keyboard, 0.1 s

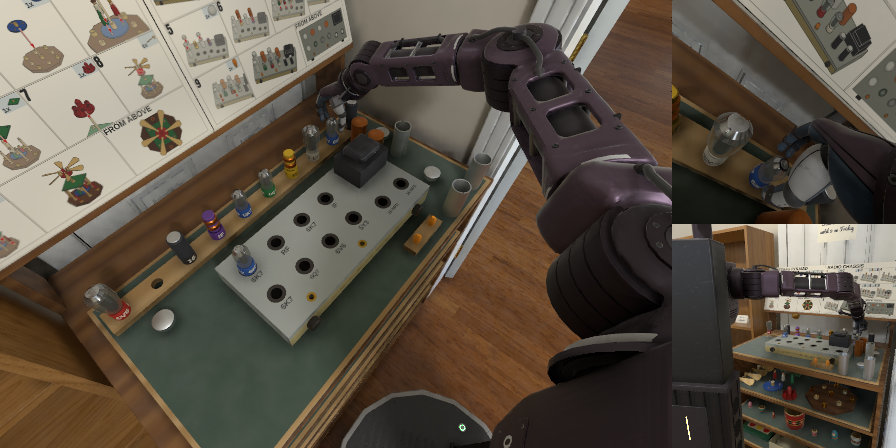R -12 529 651, 0 100 -1, -64 1 77, 45, tips 13 10 104, 20 68 106, 5 68 105, -8 33 55, -18 33 50. Base. Camera 614, -1 83 56, 100 1 0

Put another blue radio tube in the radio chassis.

> f2 s1
